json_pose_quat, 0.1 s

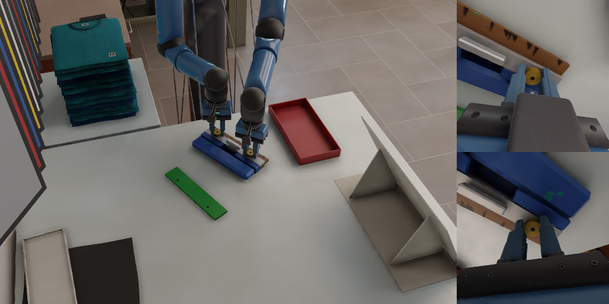R 348 -209 45, 0 0 -100, -49 -87 0, 23. L 490 -163 43, 0 0 -100, 80 59 0, 25. Camera 1445 -810 1186, -61 36 -70, 51 86 0
{"right": {"position": [0.348, -0.209, 0.045], "rotation": [0.001, -0.968, 0.252, 0.000], "gripper": 0.023}, "left": {"position": [0.490, -0.163, 0.043], "rotation": [0.001, -0.451, -0.893, 0.000], "gripper": 0.025}}

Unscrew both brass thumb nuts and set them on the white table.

{"right": {"position": [0.348, -0.209, 0.043], "rotation": [0.000, -0.967, 0.256, 0.001], "gripper": 0.034}, "left": {"position": [0.491, -0.162, 0.043], "rotation": [0.001, -0.451, -0.892, 0.000], "gripper": 0.040}}
